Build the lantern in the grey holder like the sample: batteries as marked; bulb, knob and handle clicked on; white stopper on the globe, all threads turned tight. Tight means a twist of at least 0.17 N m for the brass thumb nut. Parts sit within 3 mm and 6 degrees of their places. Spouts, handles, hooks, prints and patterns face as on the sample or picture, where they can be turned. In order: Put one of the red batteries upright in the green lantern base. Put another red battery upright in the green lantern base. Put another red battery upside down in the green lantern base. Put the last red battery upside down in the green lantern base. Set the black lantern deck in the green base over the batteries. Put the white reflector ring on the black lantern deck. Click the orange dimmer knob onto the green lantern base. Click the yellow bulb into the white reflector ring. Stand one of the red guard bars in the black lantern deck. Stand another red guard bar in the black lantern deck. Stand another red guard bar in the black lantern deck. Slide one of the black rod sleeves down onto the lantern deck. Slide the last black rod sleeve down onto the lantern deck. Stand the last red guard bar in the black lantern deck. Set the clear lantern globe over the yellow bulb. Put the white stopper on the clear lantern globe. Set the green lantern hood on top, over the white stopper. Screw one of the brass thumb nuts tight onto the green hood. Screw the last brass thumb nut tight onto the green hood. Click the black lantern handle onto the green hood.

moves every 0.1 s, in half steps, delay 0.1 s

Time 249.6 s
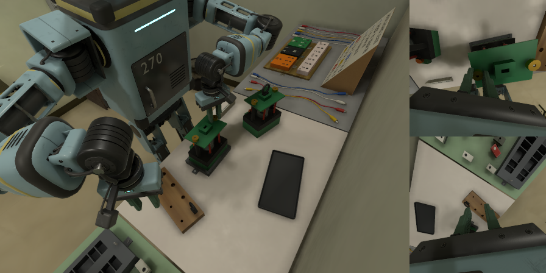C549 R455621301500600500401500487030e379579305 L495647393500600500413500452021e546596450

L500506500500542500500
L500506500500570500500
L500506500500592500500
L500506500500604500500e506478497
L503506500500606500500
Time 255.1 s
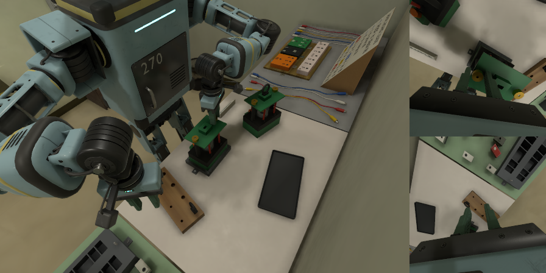C549 R455621301500600500401500487030e379579305 L495647393500600500484500401031e544602451

L500500500500414500500
L500502500500444500479
L500500500500490500500
L500500500500532500500e506484500
L501500499500572500500
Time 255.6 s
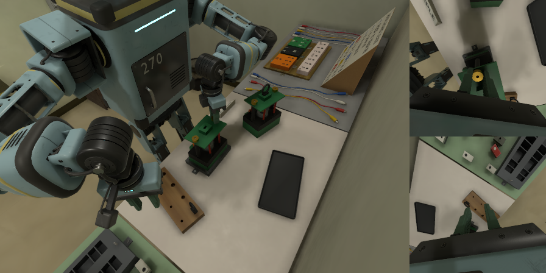C549 R455621301500600500401500487030e379579305 L495647393500600501531501405021e543605451

L501500499500600500500
L500500500500610500500
L500500500500612500500
L500500500500612500500e510470496
L501500501500612500500
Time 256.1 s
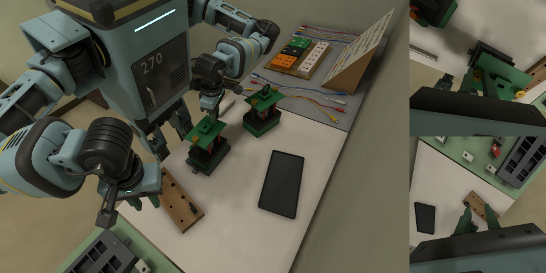C549 R455621301500600500401500487030e379579305 L495647393500600500442500418021e546598450

L501500501500612500500
L501500501500612500500
L501500501500612500500
L501500501500612500500
L501500501500612500500e506474497
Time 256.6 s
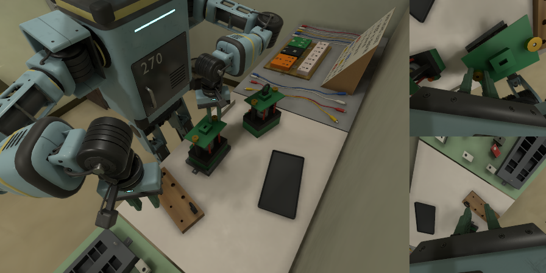C549 R455621301500600500401500487030e379579305 L495647393500600500400500508021e547592449

L503500500500610500500
L503500500500610500500
L503500500500612500500
L503500500500612500500
L503500500500612500500
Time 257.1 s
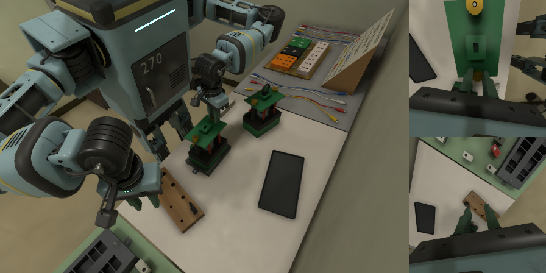C549 R455621301500600500401500487030e379579305 L495647393500600500456500590021e548587448

L503500500499612499500e503478497
L504500499499612499500
L504500499500612500500
L503500497500610500500
L503500497499610499500
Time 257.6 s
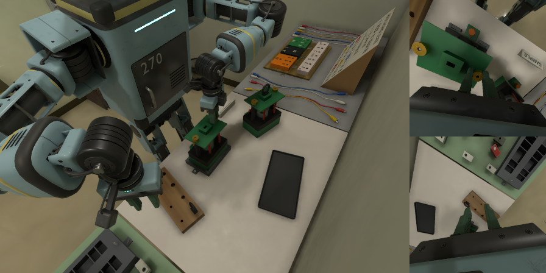C549 R455621301500600500401500487030e379579305 L495647393499600501555500583021e548583448

L503500497499612499500
L503500497499612499500e500480497
L501500496500612500500
L501500496500612500500
L501500496499608501500
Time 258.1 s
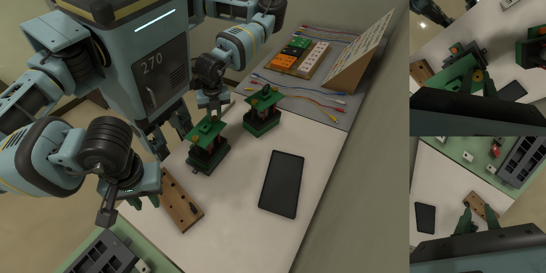C549 R455621301500600500401500487030e379579305 L495647393500600501600500495021e548579447

L500500497499586501500
L500500497500560500500
L500500497500532500500
hold
hold
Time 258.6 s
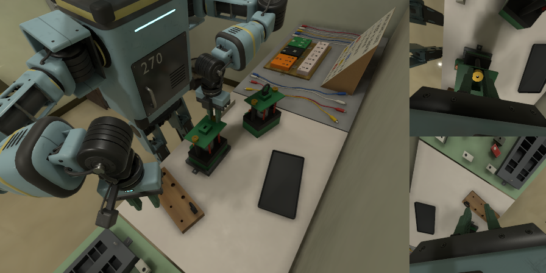C549 R455621301500600500401500487030e379579305 L495648393500600501581500441021e548578446

hold
hold
L500500497499478501510
L500500497499454501500e501500501
L501500499500424500500
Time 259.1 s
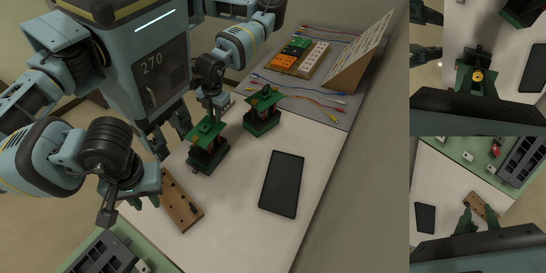C549 R455621301500600500401500487030e379579305 L495648393500600500586500450031e548578447

L500498500500400500500
L500498500500390500500
L500500500500388500500
L500502500500388500500
L500500500500388500500e500510503
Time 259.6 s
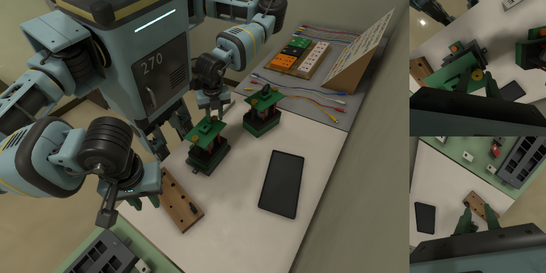C549 R455621301500600500401500487030e379579305 L495647393500600500592500540031e548582448

L500500500500388500500
L500500500500388500500
L500502500500390500500
L500500500500390500500e499512501
L500500500500388500500
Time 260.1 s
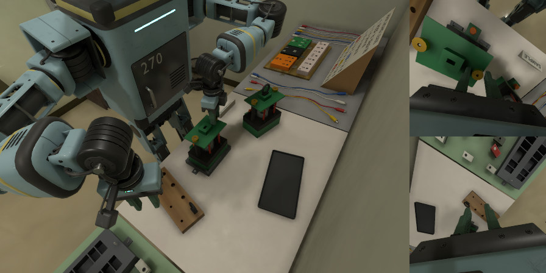C549 R455621301500600500401500487030e379579305 L495648393500600500513500599031e548585448

L500500500500388500500
L499500499500388500500
L500500500500388500500
L500500500500388500500e500514503
L500500500500388500500
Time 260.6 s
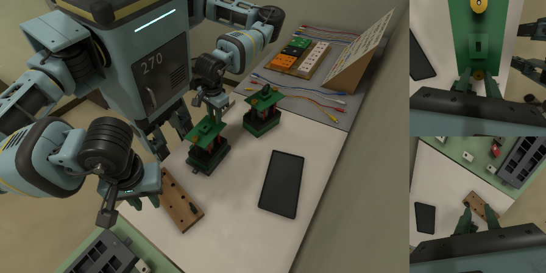C549 R455621301500600500401500487030e379579305 L495648393500600500421500562031e547590449

L500500500500388500500
L500500500499388501500
L500500500500388500500
L500500500500390500500e496518501
L500500500500390500500
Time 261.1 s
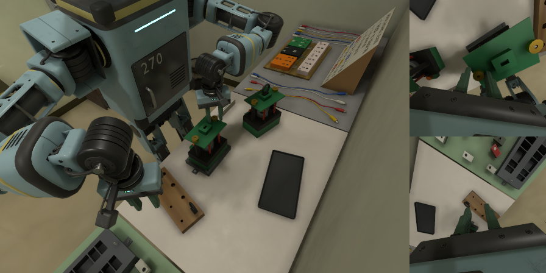C549 R455621301500600500401500487030e379579305 L495647393500600500407500463031e546596450

L500500500500388500500
L500500500500388500500
L500500500500388500500e493520504
L500500500499388501500
L500500500500392500500
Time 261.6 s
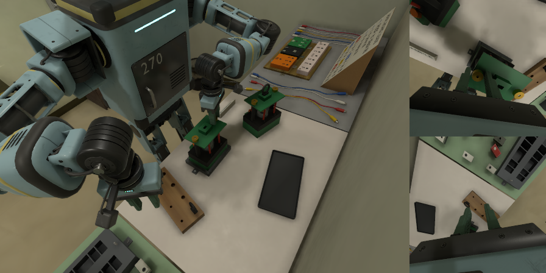C549 R455620301500600500401500487030e379579305 L495647393500600500484500401031e544602451

L499502501500414500500
L500500500500444500479
L500500500500490500500
L500500500500532500500
L501500499500572500500e510476496
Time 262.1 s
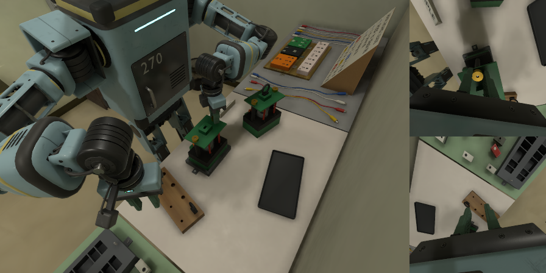C549 R455621301500600500401500487030e379579305 L495647393500600501531500405022e543605451

L501500499500600500500
L500500500500610500500
L500500500500612500500
L500500500500612500500
L500500500500612500500e508470497
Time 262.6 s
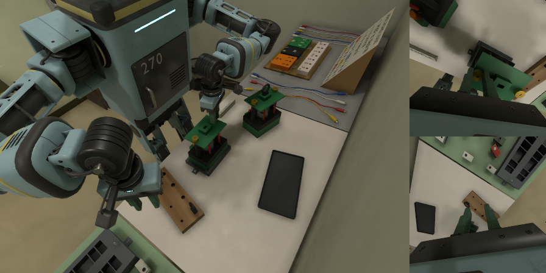C549 R455621301500600500401500487030e379579305 L495647393500600500443500418021e546598450

L501500501500612500500
L501500501500612500500
L501500501500612500500
L501500501500612500500
L501500501500612500500
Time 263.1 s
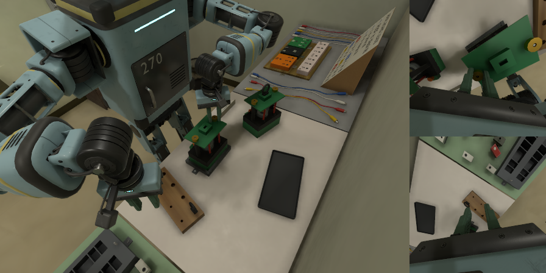C549 R455621301500600500401500487030e379579305 L495647393500600500400500508021e547592449

L503500500500612500500e506474497
L503500500500610500500
L503500500500610500500
L503500500500612500500
L503500500500612500500
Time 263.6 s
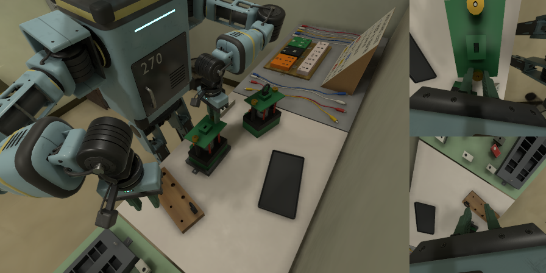C549 R455621301500600500401500487030e379579305 L495647393500600500455499590021e548587448

L504500499499612499500
L504500499499612499500e503478497
L504500499499612499500
L504500499500612500500
L503500497500612500500
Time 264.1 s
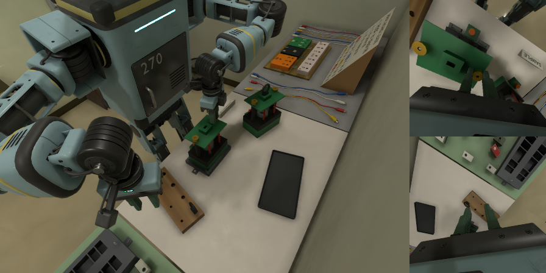C549 R455621301500600500401500487030e379579305 L495647393500600501555500584021e548582447

L503500497499610499500
L503500497499610499500
L501500496500612500500e500482497
L501500496500612500500
L501500496500608500500
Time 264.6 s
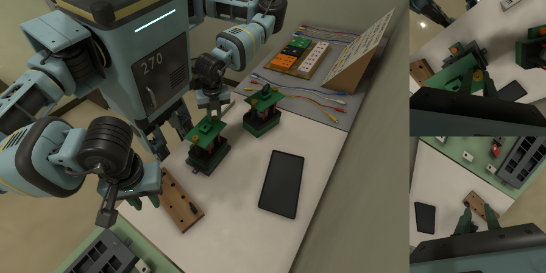C549 R455620301500600500401500487030e379579305 L495647393500600501600500496021e548578447

L500500497500586500500
L500500497499560501500
L500500497499532501500
hold
hold
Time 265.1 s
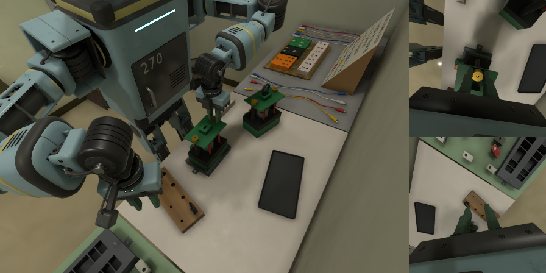C549 R455621301500600500401500487030e379579305 L495648393500600501581500441021e548577446

L500500497500478500510
L500500497500454500500
L501500499500424500500e501502501
L500500500500402500500
L500500500500390500500
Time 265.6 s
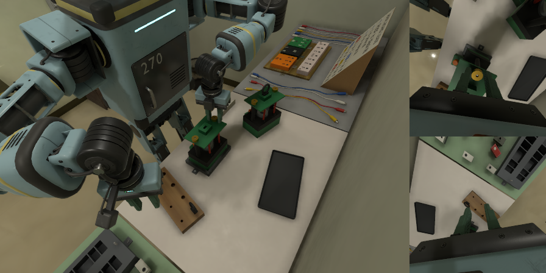C549 R455621301500600500401500487030e379579305 L495648393500600501598500479031e548578447

L500500500500388500500
L500500500500388500500
L500498500500388500500
L500500500500388500500e500508503
L500500500500390500500
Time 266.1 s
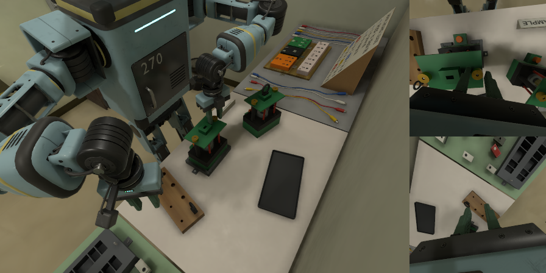C549 R455621301500600500401500487030e379579305 L495647393499600500568500573031e548582448

L500500500500390500500
L500500500500388500500
L500500500500388500500
L500500500500388500500
L500502500500388500500e497512500
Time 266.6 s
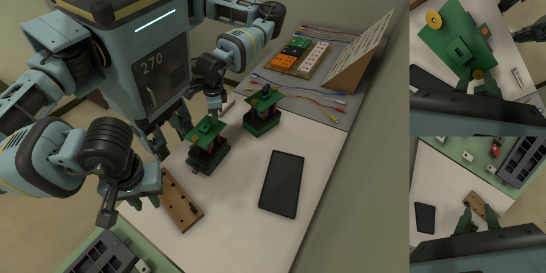C549 R455621301500600500401500487030e379579305 L495647393499600500472500596031e548587449

L500500500500388500500
L500500500500388500500
L500500500501390501500
L500500500501390501500
L500500500500388500500
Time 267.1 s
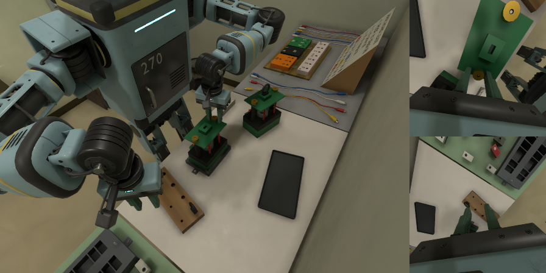C549 R455621301500600500401500487030e379579305 L495647393500600500403500525031e547592450

L500500500500388500500e496516501
L500500500500388500500
L500500500500388500500
L500500500500388500500
L500500500500390500500
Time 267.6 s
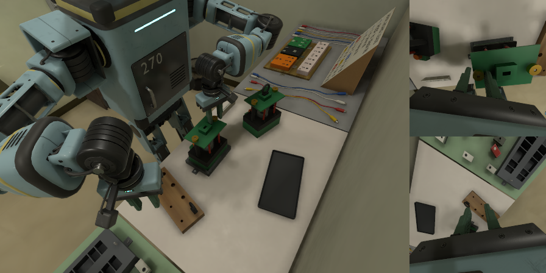C549 R455621301500600500401500487030e379579305 L495647393500600500430500429031e546598450

L499500499500390500500e493520501
L500500500500388500500
L500500500500392500500
L500502500500414500500
L500500500500444500479
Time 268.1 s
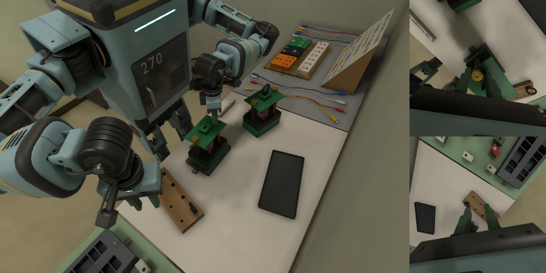C549 R455621301500600500401500487030e379579305 L495647393500600500521500402031e544604451

L500500500500488500500
L500500500500532500500
L501500499500572500500e511474497
L501500499500600500500
L501500499500610500500
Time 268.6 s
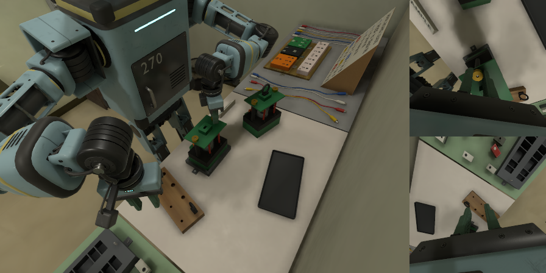C549 R455621301500600500401500487030e379579305 L495648393500600501501501400021e545601451

L500500500500612500500
L500500500500612500500
L501500501500612500500
L501500501500612500500e507472499
L501500501500612500500
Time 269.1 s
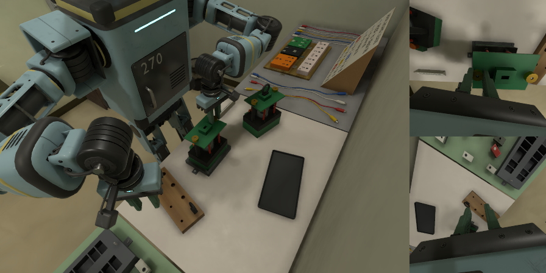C549 R455621301500600500401500487030e379579305 L495648393500600500414500448021e546595450

L501500501500612500500
L501500501500612500500
L501500501500612500500
L503500500500612500500e506476497
L503500500500610500500
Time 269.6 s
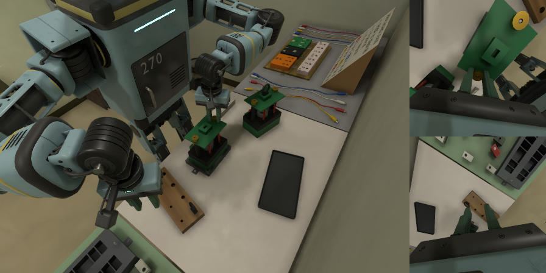C549 R455621301500600500401500487030e379579305 L495648393500600500412500548021e547589449

L503500500500610500500
L503500500499612499500
L503500500499612499500
L504500499500612500500
L504500499500612500500e503476497
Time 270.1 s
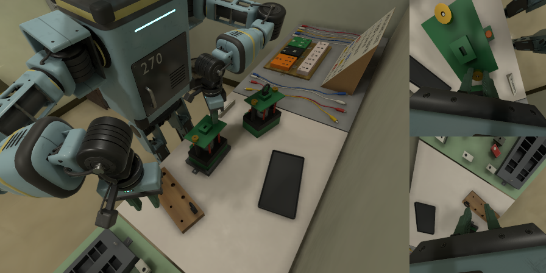C549 R455621301500600500401500487030e379579305 L495648393500600500496500600021e548585448

L504500499499612499500
L504500499499612499500
L503500497499612499500
L503500497499610499500
L503500497499610499500
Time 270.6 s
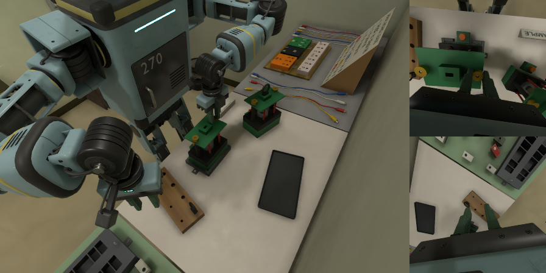C549 R455621301500600500401500487030e379579305 L495648393500600501584500554021e548581447

L503500497500612500500
L501500496500612500500e500482497
L501500496499608501500
L500500497499586501500
L500500497500560500500
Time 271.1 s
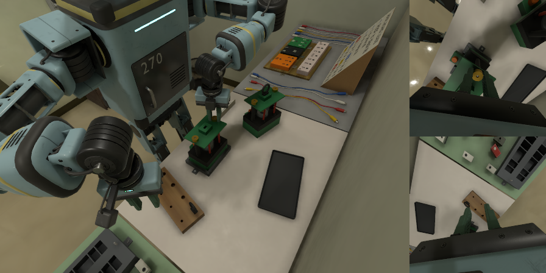C549 R455621301500600500401500487030e379579305 L495648393500600501591501459021e548577446

L500498497500532500500
hold
hold
hold
L500498497499480501510
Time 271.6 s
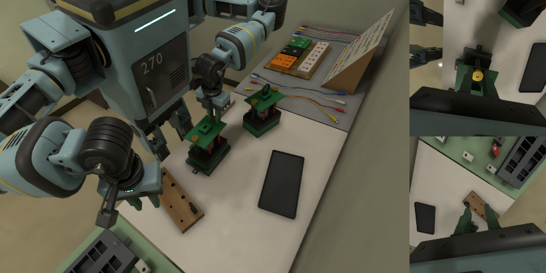C549 R455621301500600500401500487030e379579305 L495648393500600501581500441021e548577446

L500498497499454501500
L501498499500424500500
L500500500500402500500e500506500
L500502500500392500500
L500500500500390500500
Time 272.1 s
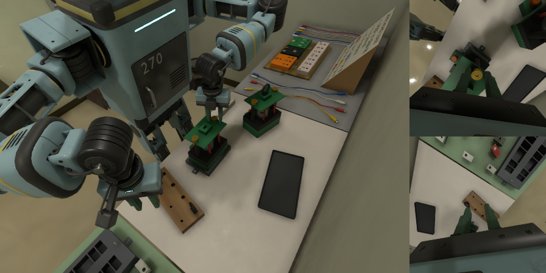C549 R455621301500600500401500487030e379579305 L495647393500600500600500498031e548579447

L500500500500390500500
L500500500500390500500
L500500500500390500500e499510501
L500500500500390500500
L500500500500390500500
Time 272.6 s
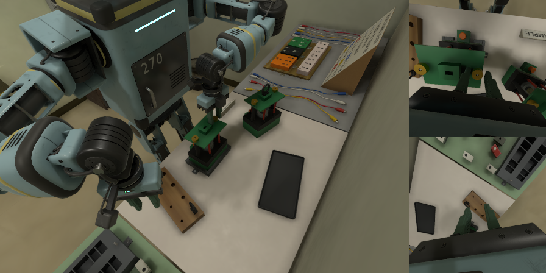C549 R455621301500600500401500487030e379579305 L495647393500600500554500584031e548582448

L500502500500390500500
L500500500500390500500
L500500500500390500500e499510501
L500500500501390501500
L499500499500390500500
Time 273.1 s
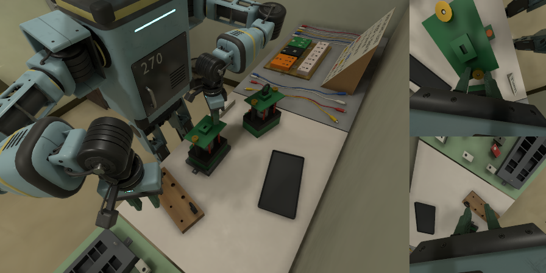C549 R455621301500600500401500487030e379579305 L495647393500600500456500590031e548587449

L500500500500390500500
L500500500500392500500
L500500500500390500500e499516501
L500500500500390500500
L500500500500390500500
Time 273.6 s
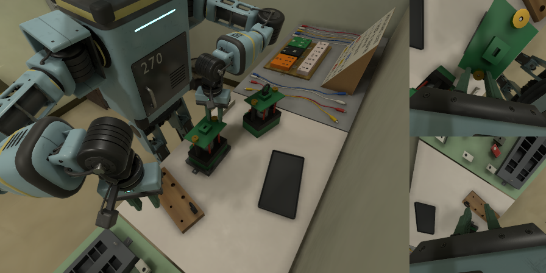C549 R455621301500600500401500487030e379579305 L495647393500600500400500510031e547592449

L500500500500394500500
L500500500500416500500
L500500500500444500479e499506501
L500500500500488500500
L500500500500532500500
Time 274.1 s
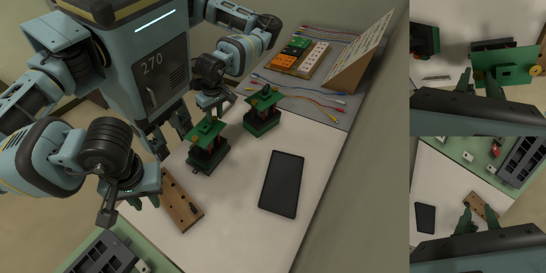C549 R455621301500600500401500487030e379579305 L495647393500600500420500440023e546595450

L500500500500572500500
L500500500500598500500
L500500500500608500500
L501500501500610500500
L503500500500610500500e506474497
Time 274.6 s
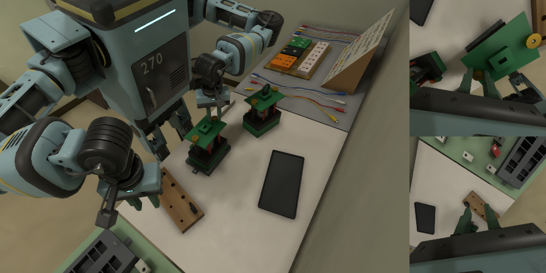C549 R455621301500600500401500487030e379579305 L495647393500600500401500513023e547591449

L503500500500610500500
L503500500500612500500
L503500500500612500500
L501500499499610499500
L501500499499610499500
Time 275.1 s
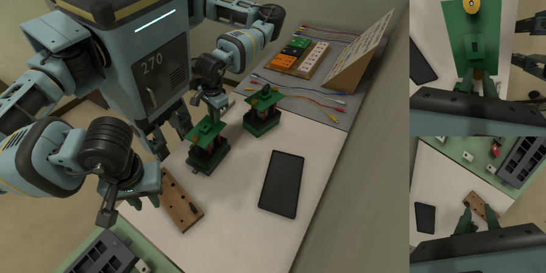C549 R455621301500600500401500487030e379579305 L495647393499600500459499591021e548586448

L501500499500612500500e501478496
L501500499500614500500
L501500499499616499500
L500500500500614500500
L500500500500612500500
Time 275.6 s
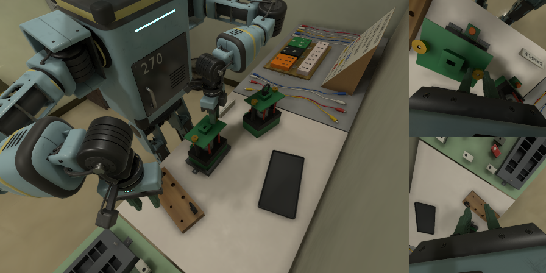C549 R455621301500600500401500487030e379579305 L495648393500600500556500583023e548582447

L500500500500612500500
L500500503500614500500e500482497
L500500503500612500500
L501500501500612500500
L503500500500606500500
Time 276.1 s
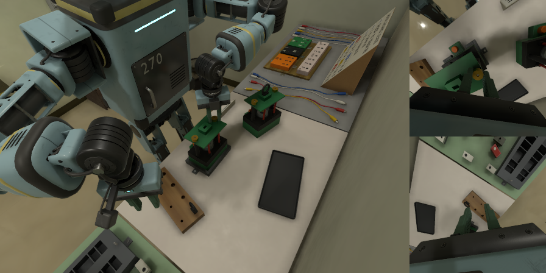C549 R455621301500600500401500487030e379579305 L495648393500600500600500495022e548578447

L503500500500586500500
L503500500500562500500
L501500499500534500500
hold
hold
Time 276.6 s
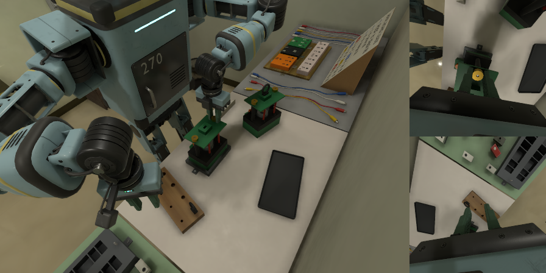C549 R455621301500600500401500487030e379579305 L495648393500600501581501441022e548577446

hold
L501500499500498500510
L501500499500498500508
hold
hold
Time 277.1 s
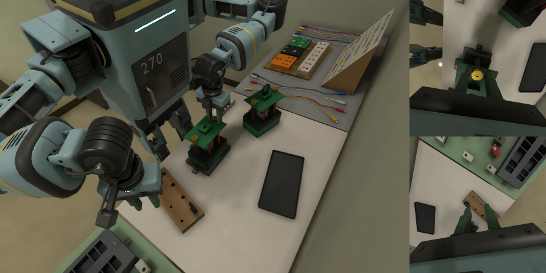C549 R455621301500600500401500487030e379579305 L495648393500600501581501442030e548577446

hold
hold
hold
hold
hold
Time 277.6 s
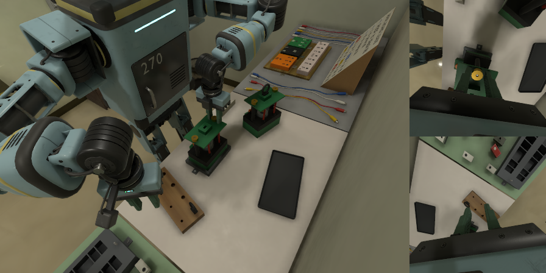C549 R455621301500600500401500487030e379579305 L495648393500600501581501442030e548577446

hold
hold
hold
hold
hold
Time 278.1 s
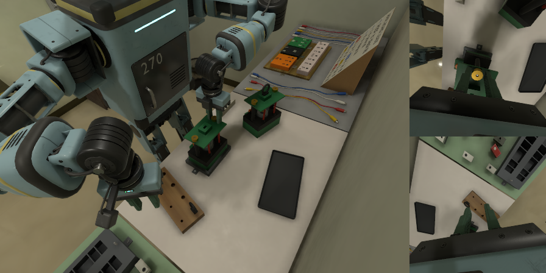C549 R455621301500600500401500487030e379579305 L495648393500600501581501442030e548577446

hold
hold
hold
R506510506500506500503 L501478501
R511522511500516500505 L506458503500498500500e504468507
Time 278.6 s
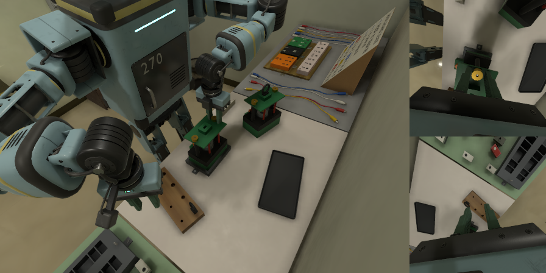C549 R455621301500600500401500488030e379580305 L495647393500600501581501442030e548576447

R516536518500526500500 L520452511500486500500
R520544523500532500504 L534462523500476500500
R523548525500534500500 L543472528500468500500
R523546525500534500503 L548480531500464500500
R523548525500534500500 L550484532500464500500
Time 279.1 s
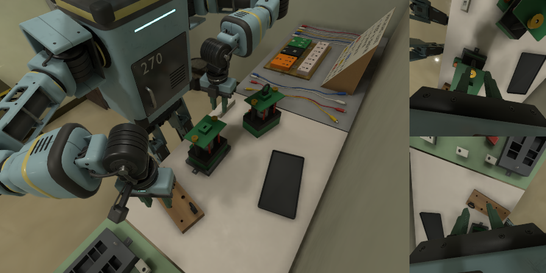C549 R460631306500600500401500514042e384584304 L503637397500600500591500458030e553570457

R520548525500536500504 L550486532500464500500
R520548525500536500500 L548486531500462500500
R521548524500534500503e523516500 L548486531501462499500
R523548525500534500500 L550484532501464499500
R523546525501536499503 L550484532500464500500
